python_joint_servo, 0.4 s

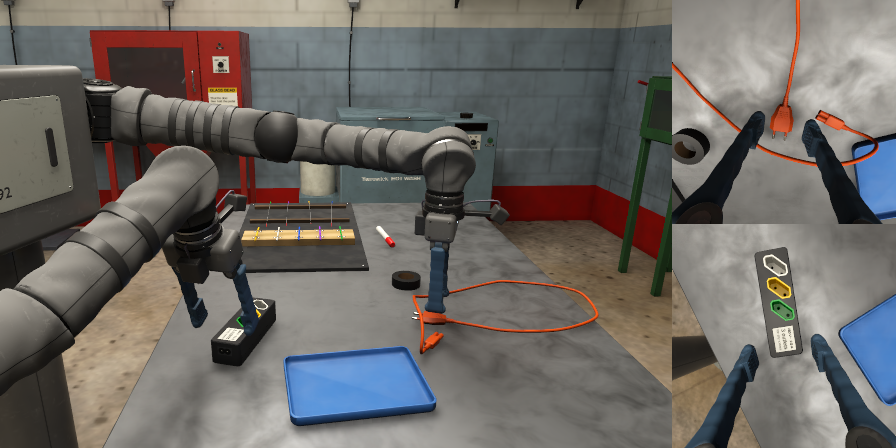R joints 59 24 -62 116 -145 116 -50, 421 17 78, -2 34 -94, 100 4 0, 70. L joints 81 17 -76 37 -140 110 -17, 721 243 54, 0 1 -100, -1 -100 -1, 50. Camera 795 -630 466, -27 91 -31, 96 29 0
right.servo_j([1.022, 0.425, -1.074, 2.023, -2.538, 2.020, -0.871])
right.gripper.move(0.070)
left.servo_j([1.420, 0.296, -1.325, 0.642, -2.448, 1.922, -0.298])
left.gripper.move(0.050)

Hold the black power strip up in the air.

right.servo_j([0.987, 0.411, -1.110, 1.997, -2.563, 1.962, -0.859])
left.servo_j([1.389, 0.282, -1.315, 0.612, -2.446, 1.875, -0.292])
